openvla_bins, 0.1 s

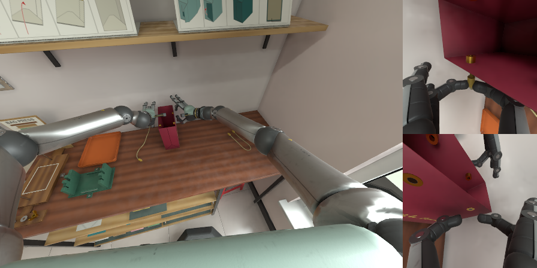R -160 -131 836, -87 -8 48, -10 -94 -34, 26, tips 0 -23 129, 23 100 131, 0 21 130, -23 100 131. L -297 -109 814, -14 -19 97, 9 97 21, 5, tips 0 14 128, 23 -78 145, 0 -9 130, -23 -78 145. Base. Camera 721, 0 -65 -76

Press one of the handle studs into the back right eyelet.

127 128 128 128 127 129 52 128 128 128 128 128 128 128 128 128 128 128 128 131 127 128 128 128 126 0 128 128 128 128 128 128 128 128 128 128 128 128 128 128 128
